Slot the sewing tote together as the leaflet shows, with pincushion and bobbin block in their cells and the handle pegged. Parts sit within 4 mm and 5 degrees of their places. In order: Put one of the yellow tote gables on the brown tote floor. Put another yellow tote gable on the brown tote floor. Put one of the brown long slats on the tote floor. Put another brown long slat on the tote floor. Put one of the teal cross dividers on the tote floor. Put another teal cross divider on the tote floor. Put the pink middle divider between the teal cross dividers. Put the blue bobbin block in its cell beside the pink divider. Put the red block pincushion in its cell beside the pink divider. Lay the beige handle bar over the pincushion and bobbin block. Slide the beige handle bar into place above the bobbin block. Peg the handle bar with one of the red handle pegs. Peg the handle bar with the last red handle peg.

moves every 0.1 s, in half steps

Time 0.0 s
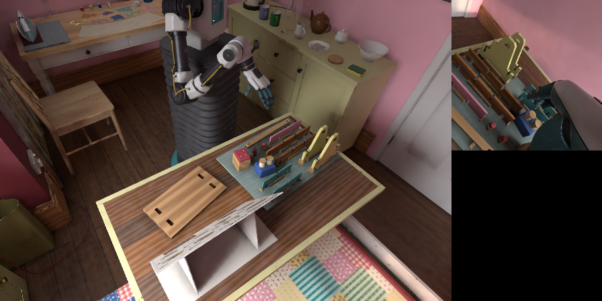C548 R537672481500600500581500441096t515488623i521606624m504606625r487607622l472604602e458677495

R500498503
hold
Ri501500500r500489501l500498501
Ri502500500m501500500r500458494l502476507
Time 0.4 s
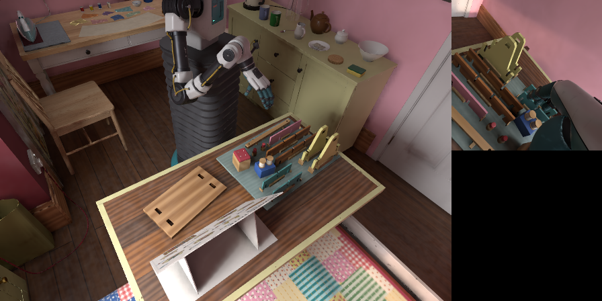C548 R536672481500600500581500441096t515488623i522605624m504606625r487598623l472602604e458677495

Rm502500500r502437467l506446496
Rm502500500r503452448l507440467
Ri501500500l505464455
Rl501491467
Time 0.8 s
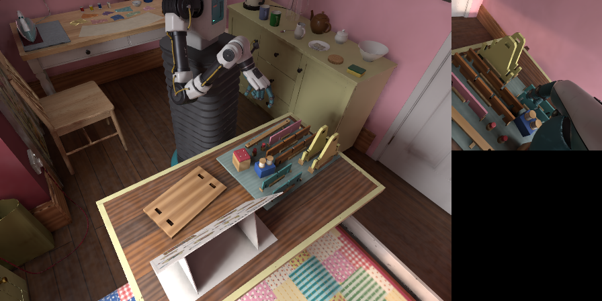C548 R536672481500600500581500441096t515488623i523605624m506606625r490540572l479537569e458677495

Rl500501486
Rr500500498l500501496
Rr500501496l500501497 B500502506
B502507521
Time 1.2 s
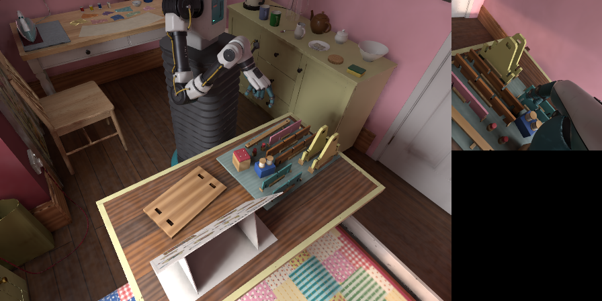C548 R538672482500600500582500442096t515488623i524605624m506606625r490540568l478539560e459677495

Rr500500498 B503512538
B503515548
B503514546
R503496503 B503511534
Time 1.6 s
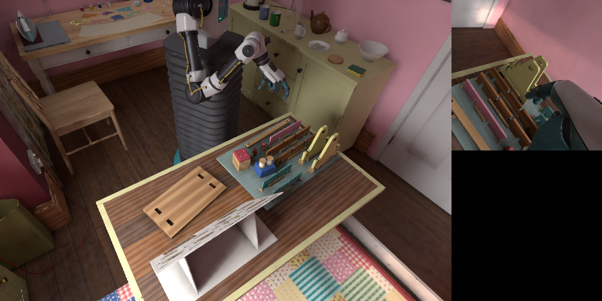C548 R554672495500600500588500453096t515488623i524605624m506606625r490540567l478539560e473678498

hold
hold
hold
hold
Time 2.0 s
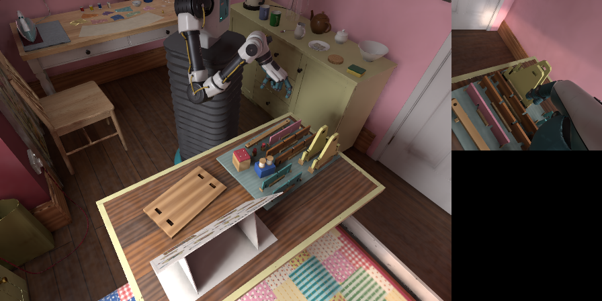C548 R555672496500600500589500455096t515488623i524605624m506606625r490540567l478539560e476677497

hold
hold
hold
hold
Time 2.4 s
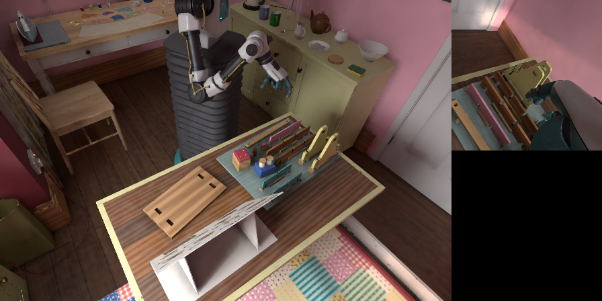C548 R556672496500600500589500455096t515488623i524605624m506606625r490540567l478539560e476677498

hold
R515490510506502492500t500506501i500491501m500493500
R532482519515502483500t500512501i500485501m500488500
R543476525520504478500t500513501i500487500m500488500
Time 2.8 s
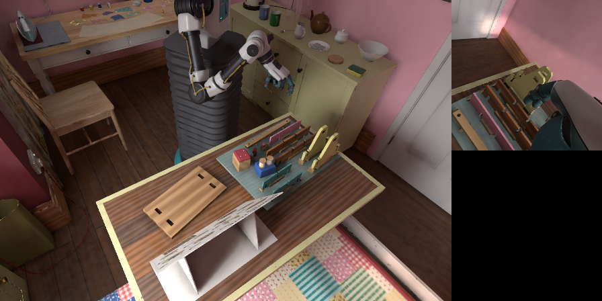C548 R560670498507600506589497454083t515497624i524593626m506597625r490540567l478539560e477677499

R544474527523504475500t500512500i500489500m500488500
R543472528523504475500t500512500i500488500m500488500
R540470528525504477500t500513500i500488500m500488500
R539468527526504478500t500512500i500488500m500488500
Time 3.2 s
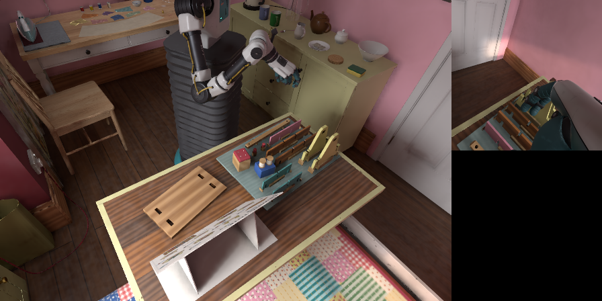C548 R569665504523595522586491450053t515513624i524578625m506582625r490540567l478539560e480678500

R537466525526504478500t500511500i500488500m500488500
R535466525526504478500t500509500i500490500m500488500
R533464524526504478500t500509500m500495500
R530462524527504480500t500503500i500497500m500495500
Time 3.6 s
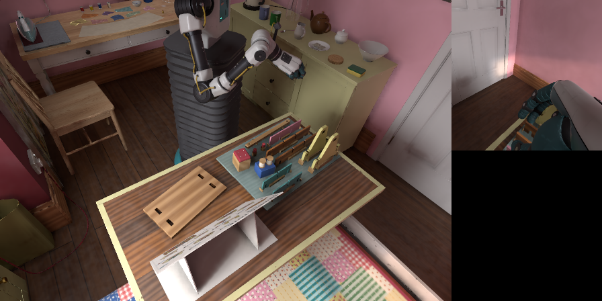C548 R576658509537585538583488446029t515524625i524567625m506570625r490540567l478539560e482677501

R529462522527502480500t500504500m500496500
R528460521529502481500t500503499i500498499m500498499r500500499
R526458519529504481500t501514496i499493498m500494497r500500497l501500498
R525458518529504481500t500504499i500498499m500498499r500500499l501500500
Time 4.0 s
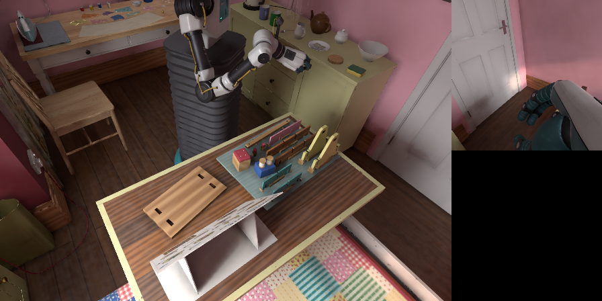C548 R582650513548570552580488441015t516533622i523562624m506564624r490540565l479539559e484677501

R522458518529504481500t501509498i499496499m500495499r500500498l500500498
R521456516530502483500t501514496i499494498m500493498r500500497l500500497
R519456515530502485500t499494502i501504502m500503502r500500501l500500501
R519456512530502485500i501507502l500500502
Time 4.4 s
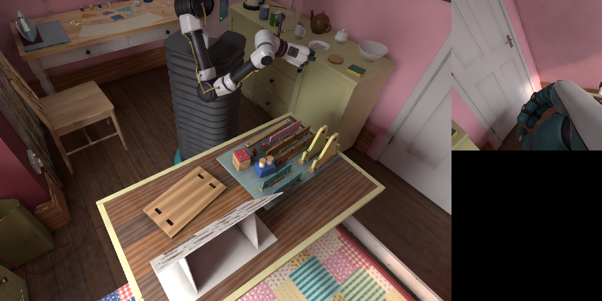C548 R586642515556555563578491438005t516540621i523559624m506560623r490540563l479539557e486677502

R518456510530502485500m500506502
R515454508532502484500l500500501
R513454507530502485500
R511454506530502485500
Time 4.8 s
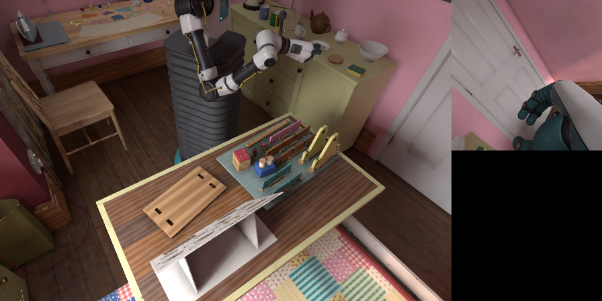C548 R590631517562532572577497436023t515528624i524566625m506566625r490540566l478539559e488677503

R513456505530500485500
R510454502532500487500
R508454500532500487500
R507454499532500487500
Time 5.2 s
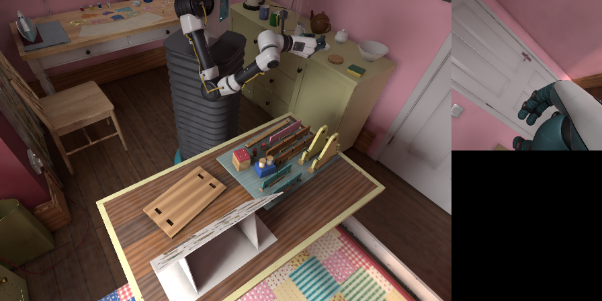C548 R592622517564510577577504436023t515528624i524566625m506566625r490540566l478539559e490677504

R509456497532500487500
R507456496533500488500
R504456493533500488500
R503456492533500488500
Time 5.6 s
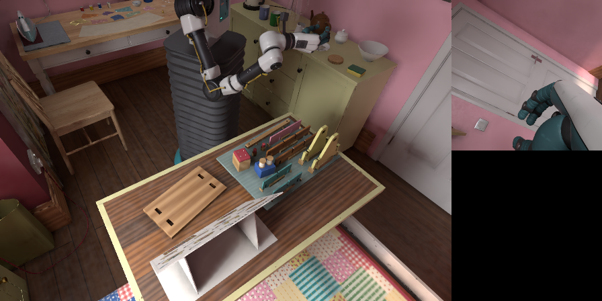C548 R593614516563490577577511437023t515528624i524566625m506566625r490540566l478539559e492676505

R502458490533500488500
R503460489533498488500
R502460487531498490500
R502460484531498490500
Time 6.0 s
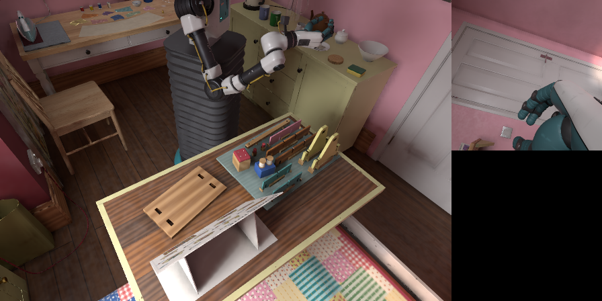C548 R594604512561466572579519442023t515528624i524566625m506566625r490540566l478539559e494676505

R501460483531498490500
R499462482533498488500
R498464480533498488500
R498466480531498490500
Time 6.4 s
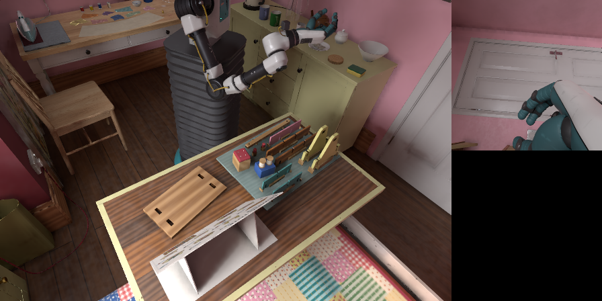C548 R594597507556446563582525448023t515528624i524566625m506566625r490540566l478539559e496675506

R498468477531496490500
R498468477533496491500
R496470476534496490500
R496470476533496488500
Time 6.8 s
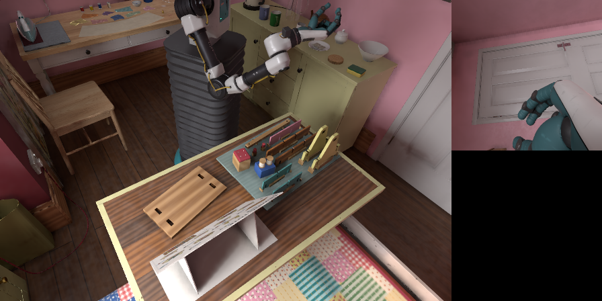C548 R593590501550430550585530457023t515528624i524566625m506566625r490540566l478539559e497675506

R497472473531496490500
R497474473531496490500
R497478470533496491500
R495480469533496491500
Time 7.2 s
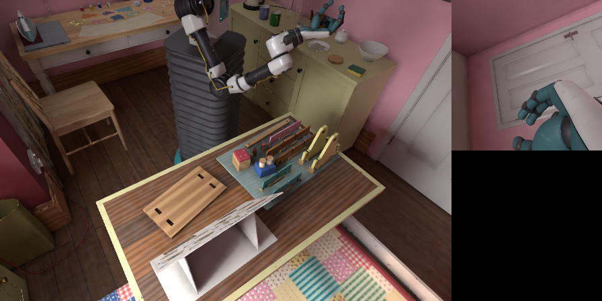C548 R592586494544417535588533467023t515528624i524566625m506566625r490540566l478539559e499674507

R495480472530496491500
R498486483519498493500
hold
R500496503501500499500
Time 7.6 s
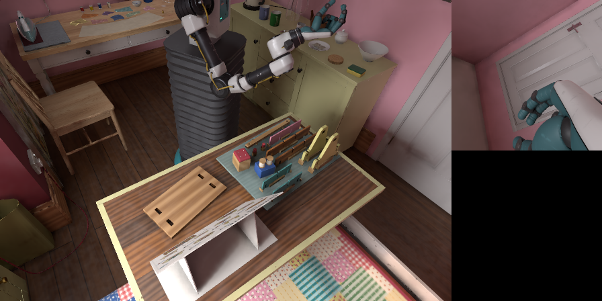C548 R592584490540412526590533472023t515528624i524566625m506566625r490540566l478539559e500674508

hold
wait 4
R498494507
R497492508
hold
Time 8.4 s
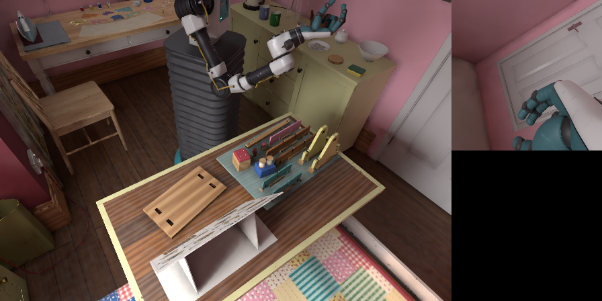C548 R592583490540412525590533472023t515528624i524566625m506566625r490540566l478539559e501674508

hold
hold
R498494489513498496500
R498490474524496494500
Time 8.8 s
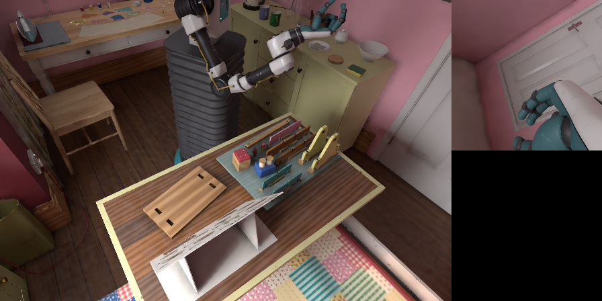C548 R591583490539411523591533473023t515528624i524566625m506566625r490540566l478539559e501674508

R498488466533496491500
R497488465533496491500
R495490466531496490500
R495492466531496490500
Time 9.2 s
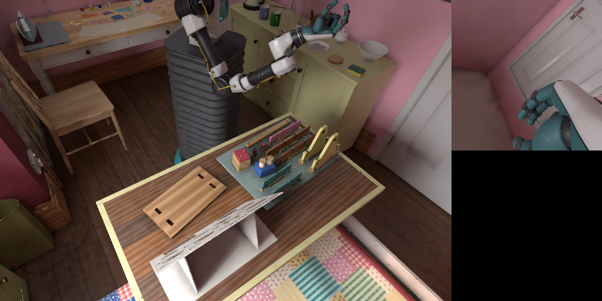C548 R591581481533406504593532483023t515528624i524566625m506566625r490540566l478539559e502673508

R498494466533494488500
R498496466531494490500
R497498465531494490500
R495498466531496490500
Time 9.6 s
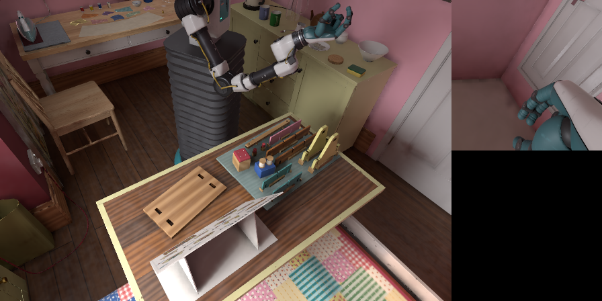C548 R590581473526405485596528494023t515528624i524566625m506566625r490540566l478539559e504673509

R495500466533496488500
R498502466533496488500
R500506465531494490500
R498508466531494490500e500496489
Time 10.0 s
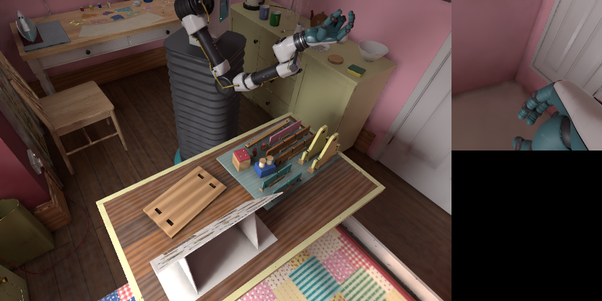C548 R590582464520409465598520502023t515528624i524566625m506566625r490540566l478539559e505672510

R498510466533496488500e498496489
R498512466533496488500e510496507
R501512466531496490500e523498528
R502514470531496490500e525496532
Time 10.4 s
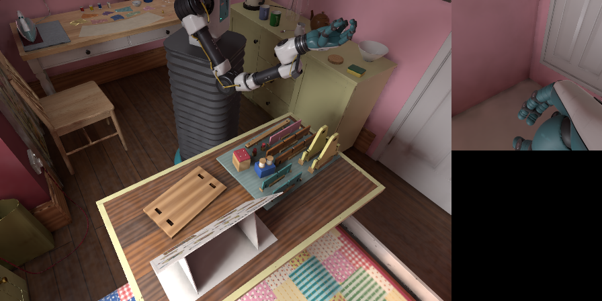C548 R589585456515417446599511509023t515528624i524566625m506566625r490540566l478539559e507671511

R502516473531496490500e516498520
R501518472533496488500
R499520470533496488500
R499520470533496488500
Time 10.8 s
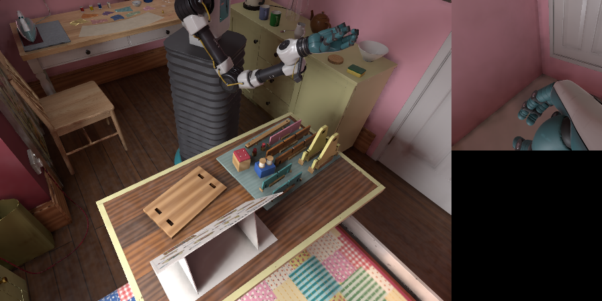C548 R590590449511430429599501514023t515528624i524566625m506566625r490540566l478539559e510671513

R501522472531496490500
R504526475533498488500
R505528476533498488500
R503528477532498487500
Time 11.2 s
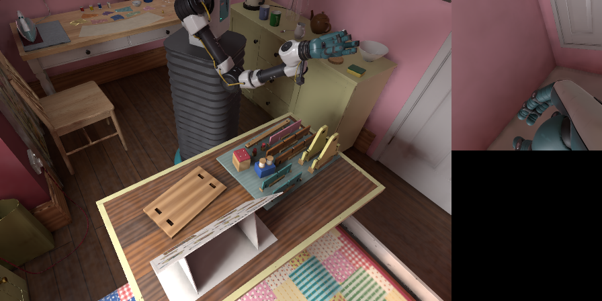C548 R590596443508445417599492515023t515528624i524566625m506566625r490540566l478539559e511670513

R503528477530498488500
R502530479531498490500
R503532480533498488500
R506534483532498487500
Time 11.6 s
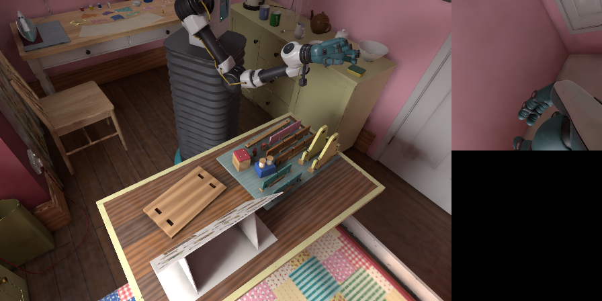C548 R591604437505466406597479513023t515528624i524566625m506566625r490540566l478539559e512669514

R508534485530498488500
R506534486531498490500
R506536489533500488500
R506538489533500488500
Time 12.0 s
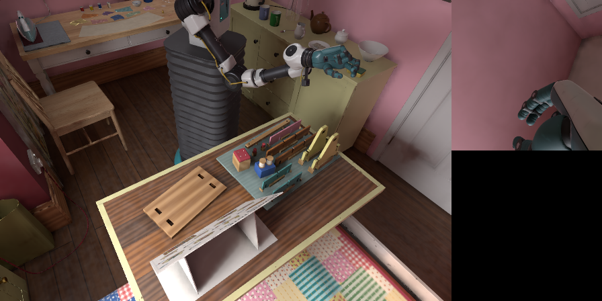C548 R592611433505484401595470509023t515528624i524566625m506566625r490540566l478539559e513668514

R507538490531500490500
R507538493531500490500
R507540496533502488500
R507542496533502488500
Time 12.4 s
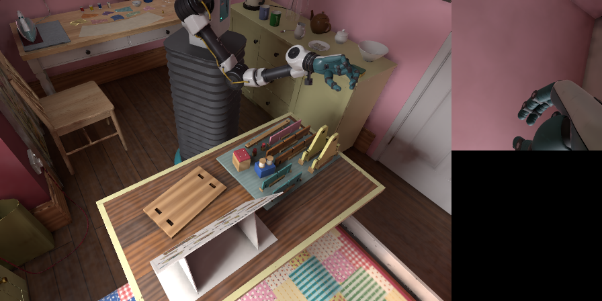C548 R594622430504509400592461500023t515528624i524566625m506566625r490540566l478539559e515667515

R507542499533502488500
R508542500531502490500
R508542503531502490500
R508542506531504490500
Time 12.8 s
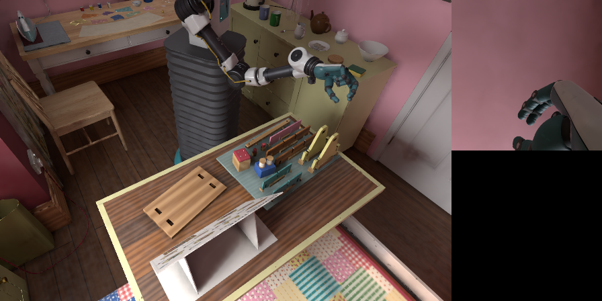C548 R596632430504530405588455489023t515528624i524566625m506566625r490540566l478539559e516667516

R507542507533504491500
R508542509533504491500
R510542510533504491500
R510544513533506491500
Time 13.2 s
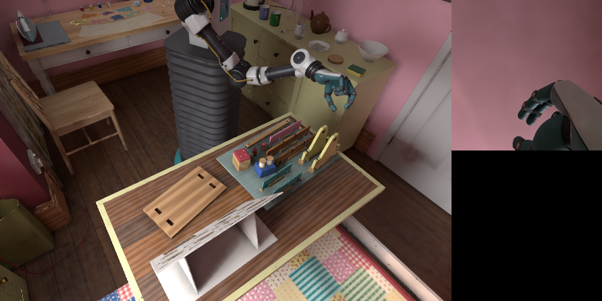C548 R597641431504548412585453478023t515528624i524566625m506566625r490540566l478539559e518666517

R509544516531506492500
R508540517530506494500
R504524513520504495500
hold
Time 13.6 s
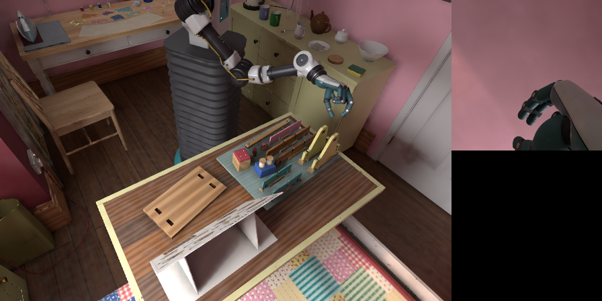C548 R600651434504566425582455464023t515528624i524566625m506566625r490540566l478539559e519665518

hold
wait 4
R499494501
hold
R499496501
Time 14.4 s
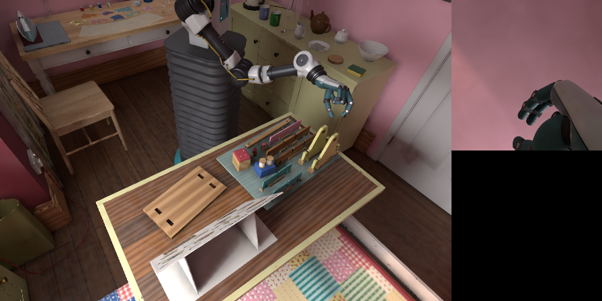C548 R599651434504567426581455464023t515528624i524566625m506566625r490540566l478539559e519665517

hold
hold
R504514510513502496500
R508532520526506495500
R511542526533508494500
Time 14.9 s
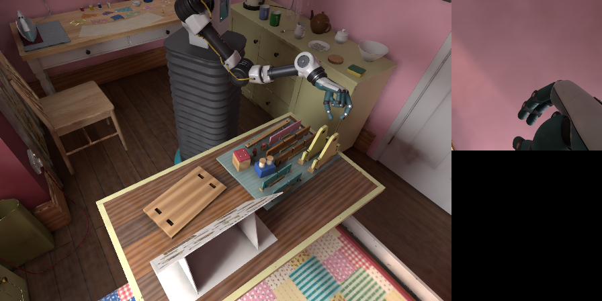C548 R600656436504574433579457457023t515528624i524566625m506566625r490540566l478539559e520664518

R509542527533508494500
R508542529533508494500
R506540530533508494500
R506538533533510497500
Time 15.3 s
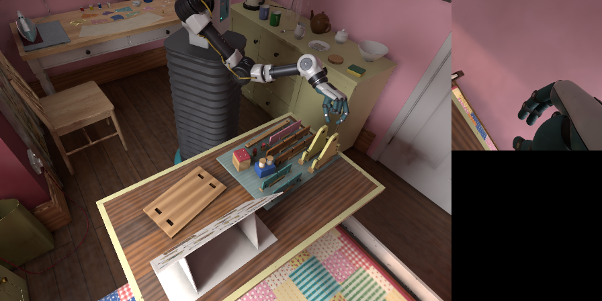C548 R602666442504587451575465444023t515528624i524566625m506566625r490540566l478539559e521663519

R506538533533510497500
R506536536531510498500
R505536537531510498500
R504536540533512500500
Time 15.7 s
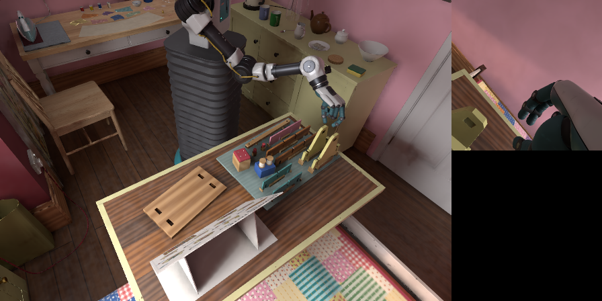C548 R603674449503596471570478432023t515528624i524566625m506566625r490540566l478539559e523662520

R503534541533512500500
R503530541531512501500
R502528540528512501500
R500524538525510501500
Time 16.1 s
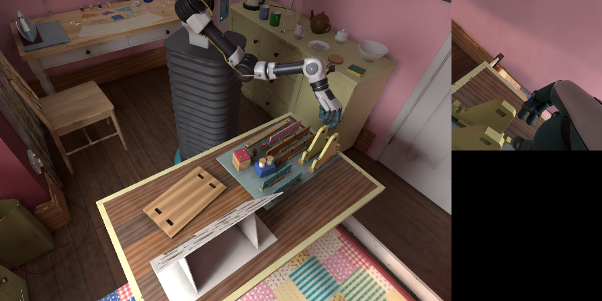C548 R604681458501600492564493423023t515528624i524566625m506566625r490540566l478539559e524661521

R500518533521508502500
R499510523513504502500
hold
hold
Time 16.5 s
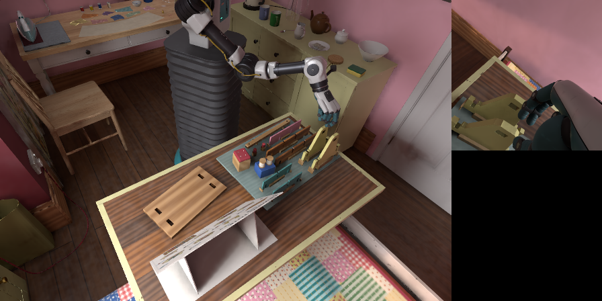C548 R604684461500600500562500422023t515528624i524566625m506566625r490540566l478539559e525660521

hold
R500518500
R500542500
R497560500
R499558501500500500500
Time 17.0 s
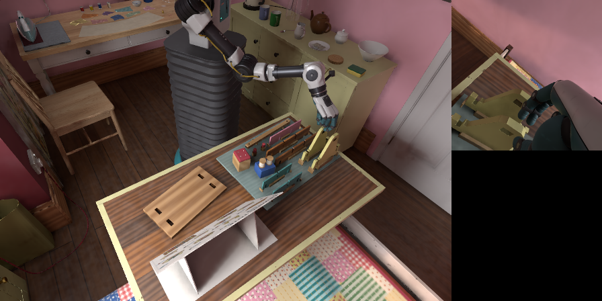C548 R604691461500600500562500422023t515528624i524566625m506566625r490540566l478539559e523662522

R499558501
R499554501
R499546501
R499532501
